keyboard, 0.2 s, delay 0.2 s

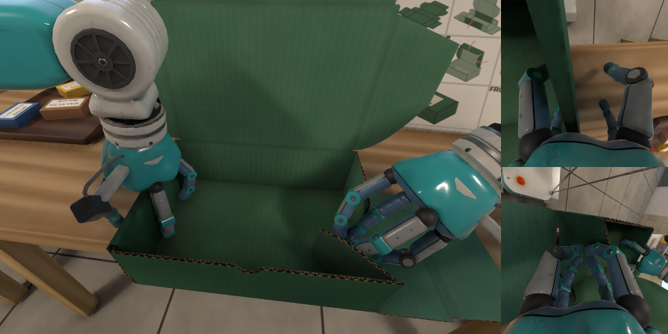R 112 240 145, -67 74 -9, -62 -48 62, 13, tips 0 -13 123, 12 0 123, 0 13 124, -13 0 123. L -137 269 218, -15 99 2, -80 -10 -59, 75, tips 0 44 123, 44 0 123, 0 -45 123, -44 0 123. Base. Head 7 42. Camera 1049, 0 67 75, 100 0 0

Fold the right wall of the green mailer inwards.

R> a2 f1 q1 x1 L> z2
